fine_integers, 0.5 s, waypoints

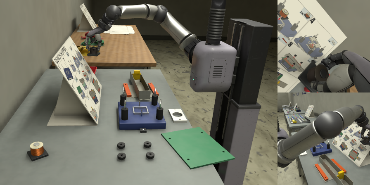R 587 -182 207, -1 0 -100, 97 -25 -1, 30, tips 13 17 104, 21 60 105, 4 60 105, -8 36 47. Base. Camera 524 1149 522, -12 -92 -38, -99 11 4
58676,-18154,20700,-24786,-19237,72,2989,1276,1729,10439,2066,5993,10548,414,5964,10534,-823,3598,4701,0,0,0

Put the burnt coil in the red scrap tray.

66061,-34920,10326,-22312,-22078,4,1500,1650,5219,9029,1766,3993,9848,429,4243,9837,-821,3602,4693,21,-17,-2
